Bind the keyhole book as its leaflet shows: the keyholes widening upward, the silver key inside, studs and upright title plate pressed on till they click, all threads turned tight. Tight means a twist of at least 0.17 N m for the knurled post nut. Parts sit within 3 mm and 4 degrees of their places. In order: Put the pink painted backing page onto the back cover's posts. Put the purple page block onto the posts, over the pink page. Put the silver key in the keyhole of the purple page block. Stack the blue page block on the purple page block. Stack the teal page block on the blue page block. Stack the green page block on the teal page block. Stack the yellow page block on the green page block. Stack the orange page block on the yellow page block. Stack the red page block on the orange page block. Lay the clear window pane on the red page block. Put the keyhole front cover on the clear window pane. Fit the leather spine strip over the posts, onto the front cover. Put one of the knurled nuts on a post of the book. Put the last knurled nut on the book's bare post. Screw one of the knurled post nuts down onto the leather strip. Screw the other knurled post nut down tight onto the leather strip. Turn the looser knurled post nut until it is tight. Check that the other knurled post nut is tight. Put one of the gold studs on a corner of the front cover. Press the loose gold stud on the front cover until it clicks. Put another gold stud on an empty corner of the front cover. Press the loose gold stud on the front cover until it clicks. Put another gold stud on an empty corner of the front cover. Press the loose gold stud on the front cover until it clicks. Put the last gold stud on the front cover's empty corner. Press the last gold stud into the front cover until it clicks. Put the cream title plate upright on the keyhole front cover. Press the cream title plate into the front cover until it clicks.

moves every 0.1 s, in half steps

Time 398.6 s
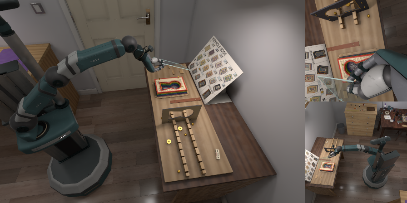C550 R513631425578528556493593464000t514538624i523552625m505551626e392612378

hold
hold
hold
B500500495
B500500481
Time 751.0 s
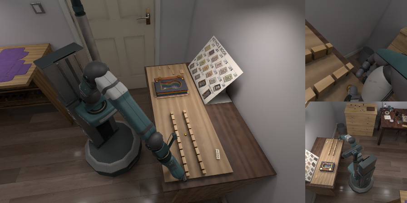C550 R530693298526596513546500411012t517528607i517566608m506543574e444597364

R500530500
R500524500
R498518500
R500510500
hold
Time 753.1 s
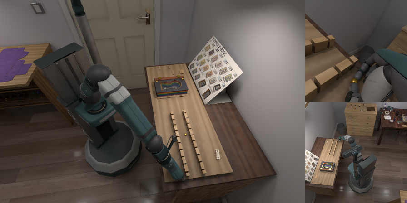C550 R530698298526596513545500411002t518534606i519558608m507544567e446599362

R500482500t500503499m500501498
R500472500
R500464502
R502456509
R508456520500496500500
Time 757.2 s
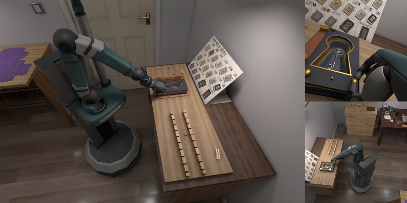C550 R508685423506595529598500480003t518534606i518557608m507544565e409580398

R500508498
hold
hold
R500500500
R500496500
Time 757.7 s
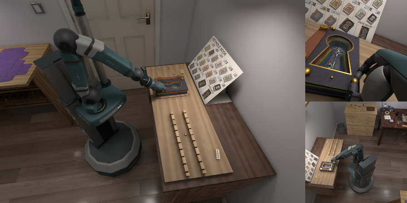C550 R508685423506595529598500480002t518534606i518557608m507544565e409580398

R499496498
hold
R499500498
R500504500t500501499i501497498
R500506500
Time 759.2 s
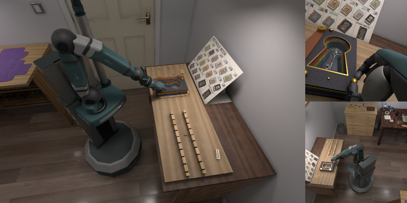C550 R508683421507595529598500478002t518534606i519557608m507544565e407580398

R501492488500504500500t499501500i500497499m500500501
hold
Rm500500502
Rt500501499
R500500500
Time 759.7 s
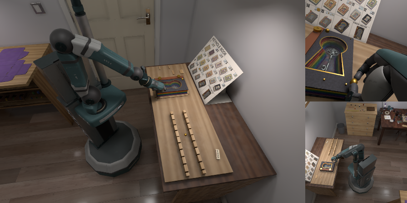C550 R508682420507595529597500477003t518533607i518557608m507544567e406580397

R500504510500498500500
R500510518500494502500
R501512515
R500510508500498500500
R499508504
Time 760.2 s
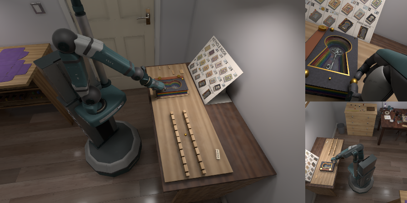C550 R508684422506596529598500480003t518533607i518557608m507544567e408580398

R500508500
hold
hold
hold
hold
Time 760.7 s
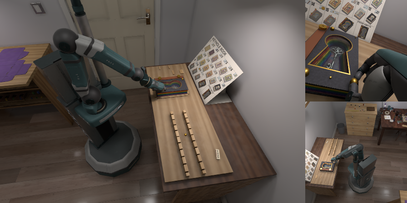C550 R508685422506596529598500480003t518533607i518557608m507544567e409580398

hold
R500500502
hold
R498502501
hold
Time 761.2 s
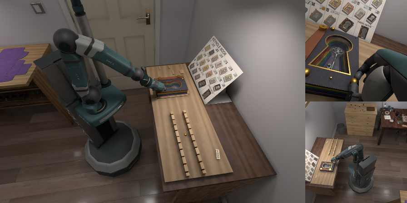C550 R508685423506595529598500480003t518533606i518557608m507544567e409580398

R496502499
Rt500502499
R499502498i501496498
Rm500500499
R500500498m500500498
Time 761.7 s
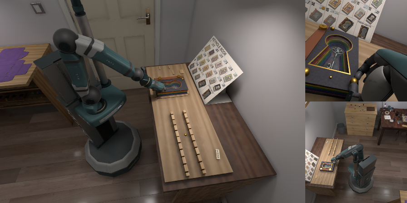C550 R508685422506596529598500480002t518534606i519557608m507544567e409580398

hold
R500502500
R500504502t500501500i500497499
Rm500500502
hold
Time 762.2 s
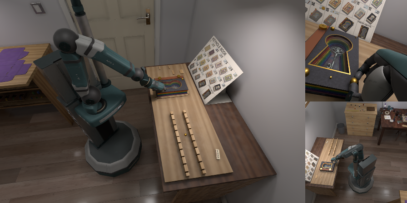C550 R508685422506595529598500480003t518533607i518557608m507544566e409580398

hold
Rt501502499
R498500500t500502499
Rt500501500i500499500
Rt500499500i500501500
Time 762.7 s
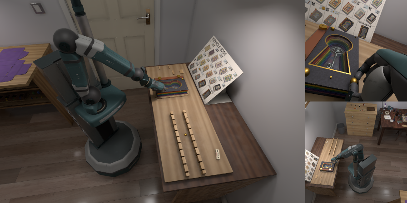C550 R508685422506595529598500480003t518534607i518558608m507544567e409580398

R500500500t500496500i500503500
Rt500494500i500505500
Ri499507500m500499503
Rt499498500m500499505
Rm500500505
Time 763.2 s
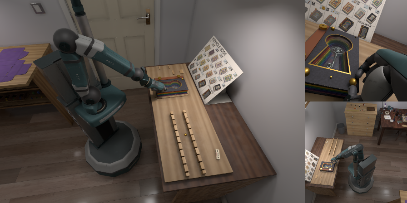C550 R508685422506596529598500480012t518527607i518565608m507543570e409580398

R500498500m500500504
R500488500498498500500t500501500
R500478500496496499500
R500480500492490500500
R501488502487484501500
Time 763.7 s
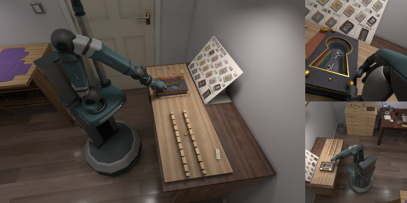C550 R508682422505596526599499483012t517528607i517566608m507543574e407580398

R501494502484478500500
R501494502482474500500
R501494504479474501500
R501494504481474502500
R501494504482476500500
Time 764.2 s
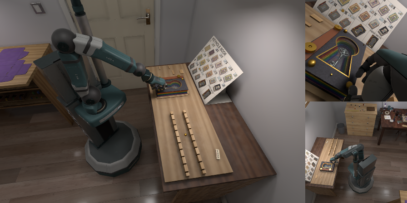C550 R508680422500599510600499506011t517528607i517566608m507543574e407580398

R500494502484478500500
R500494502488482499500
R501496502492488500500
R500498502496494501500
hold
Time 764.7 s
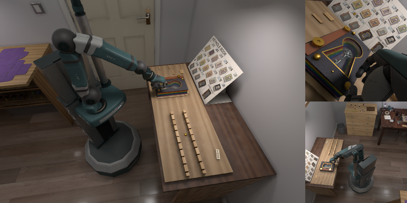C550 R508679422500600500598500520011t517528607i517566608m507543574e408580398

hold
Rt500505500i500495500
hold
Ri500495500
Ri501495500
Rt500501500i500495500
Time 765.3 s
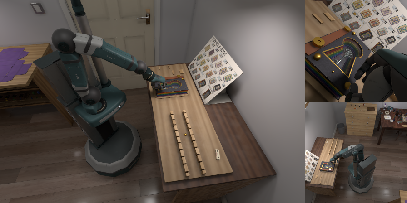C550 R508679423499600500598501520004t517533607i518560608m507543574e408580398

Rt501502500i501495500
Rt501503500i501495500
Rt500503500i501495500
Rt499503500i500496500
Rt500503499i500497499
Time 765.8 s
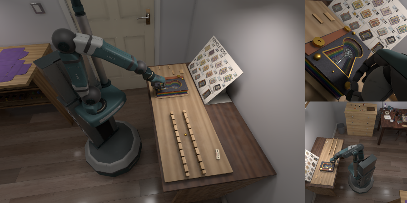C550 R508679423499600500598501520000t518537607i519552608m507543574e408580398

R500502502t500503499
R499508512500496498500t500504500
R499516520500494498500t500504500
R499520522500494500500t500500499
R500520518500494500500t501502498i501497498m500500499
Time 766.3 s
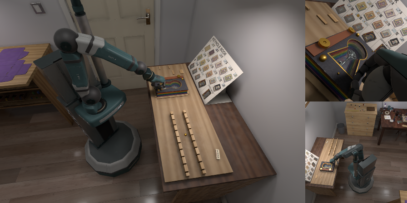C550 R508682426500600500597500523000t517540607i519552608m507543574e410580398

R498520510m500500497
R500518502t500502499
R499512496500502500500i500498499m500500497
R500504492m500500497
R500498492500502500500
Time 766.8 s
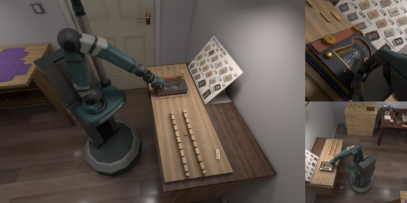C550 R508686426500600500597500524000t517540606i519551607m507544570e413580399

R500498492500502500500
R501500494500502500500
R500500498
R500500502
R499496506500498500500t500501499
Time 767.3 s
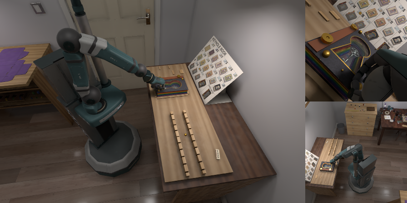C550 R508686425500600500597500523000t518540606i519551607m507543569e412580399

R499484504
R501472496500502500500
R502470484500504500500
R501476478500506500500
R500488484i500499499
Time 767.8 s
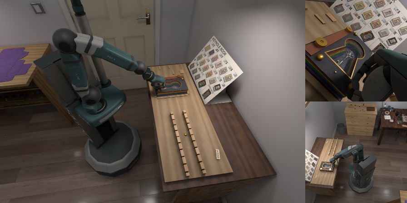C550 R508680423500600500598500521000t518539606i519551607m507543569e408580398

R500496492500502500500
hold
hold
R500500500
R500502500
R500512500
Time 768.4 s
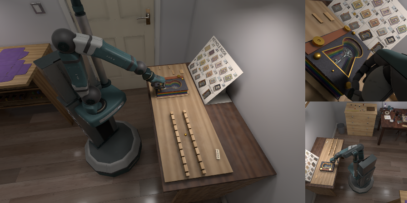C550 R508680422500600500598500520000t518539606i519551607m507543569e408580398

R500522500
R502520500
R500516500
R500516500
R498518500
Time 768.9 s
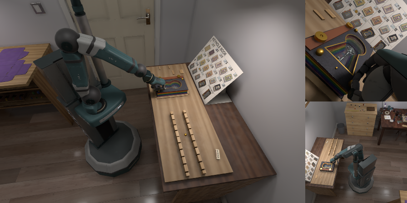C550 R509684422501600500598499520000t518539605i519551606m507543569e411580398

R498516500t501508497i501493497
Rt502514493i503488493m500501499
Rt503518491i503485491m500500497
hold
Rm500500497
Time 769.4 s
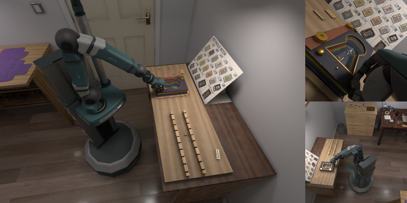C550 R508684423501600500598499520000t517540605i520550606m507544566e411580399

hold
R499512498m500501498
R499494498
R499474498m500501499
R500458498t504517489i504484489
R500456500m500500499
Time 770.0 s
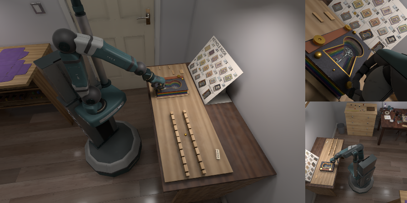C550 R508679422500600500598500520000t517541606i519550607m507545563e408580398

R502472500t504517488
Rt504516489i504486489
Ri503486489
Rt504517489
Rt503513491i503488491m500501498
Rt502509494i502492494m500501497
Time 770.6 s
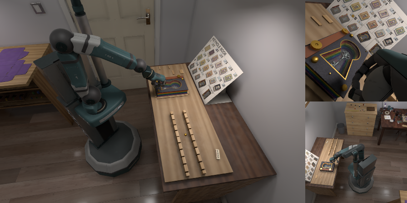C550 R508676422500600500598500520000t517541606i520550607m507545562e406580397

Rt502507496i501495498m500500498
Rt502499505i499507510m500499501
Rt497477517i496531519m500498506
Rt498455517i496549515m499499507
Rt497455510i498545504m499500509
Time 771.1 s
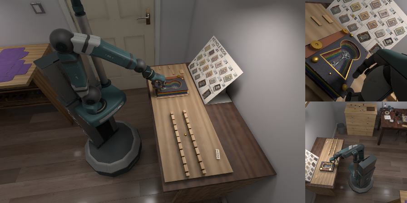C550 R508676422500600500598500520029t515519623i516581627m507544565e406580397

Rt501471500i500523497m500501507
Rt500486497i500509497m500500506
hold
hold
Ri500504499
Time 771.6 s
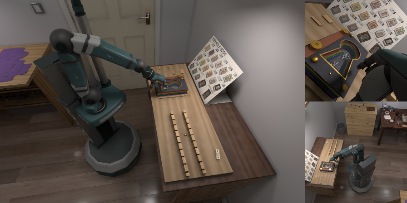C550 R508676422500600500598500520071t515488623i516603625m506544574e406580397

hold
R500500498t500509502i499494501
R505502481500506500500t500518502i499489502
R511504462500512498500i500485501
R523506448505520497500t500512500i500488500
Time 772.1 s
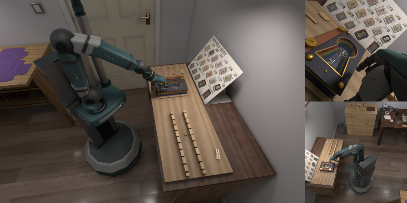C550 R510676419501600500599499516051t515502625i515593626m506544574e406580398

R530506441509528498500t500510500i500490500
R539504441511532496500t500513500i500489500
R540504444514532495500t500512500i500489500
R538506443514532493500t500510500i500489500
R539504441514532493500t500508500i500487500
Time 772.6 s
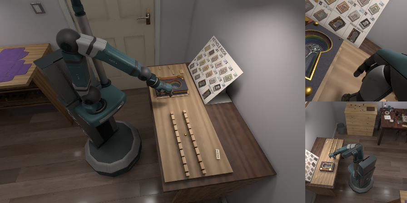C550 R519678405505599511599496488026t515519625i515576626m506544574e413581398

R537504439514532493500t500509500i500494500
R535506438514532493500t500503500i500493500
R534504436514532491500t501504500
R532504434514532491500t501506498i501492498
R531506431514532493500t500503500i500499500
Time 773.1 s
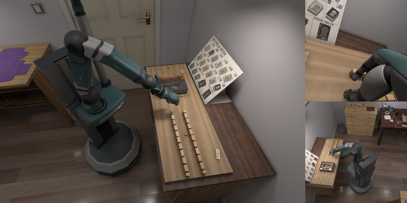C550 R530679390517596521591494459011t515528624i515564625m506544574e421582396

R529506431514532491500
R525506428514532491500
R526504426514530491500i500501500
R524506425515530489500
R520506423513532489500
